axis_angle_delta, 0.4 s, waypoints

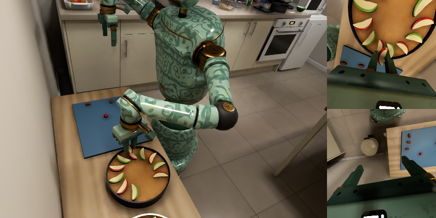R 407 -164 271, 0 0 -100, 0 100 0, 110. L 520 357 88, 0 0 -100, 99 17 0, 20. Base. Camera 730 792 704, -46 -60 -65, -85 50 14

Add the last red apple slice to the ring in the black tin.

right position: 0.0 0.0 0.0
left position: 0.2 11.1 -0.1; rotation: 0.66 -0.11 -0.75 0.7; gripper: 1.8
base: 0.0 0.0 0.0
